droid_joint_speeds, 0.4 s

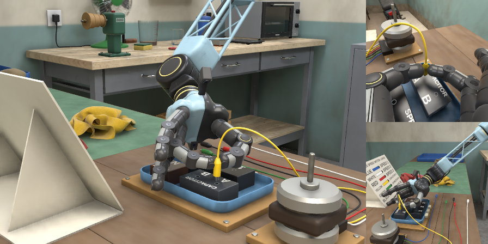R joints 46 90 48 76 21 48 -40, 818 30 77, 20 92 -35, 98 -20 4, 4, tips 0 -17 158, 30 94 176, 0 10 161, -30 94 177. Torso joints 662. Base. Camera 1174 658 333, -41 -88 -25, -91 42 1

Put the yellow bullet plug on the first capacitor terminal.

[-0.01, 0.03, -0.01, -0.03, -0.01, 0.01, -0.01, 1.00, 0.000, 0.000, 0.000, 0.000, 0.000, 0.000, 0.000, 0.000, 0.000, 0.000, 0.000, 0.000, 0.000, 0.000, 0.000, 0.000]
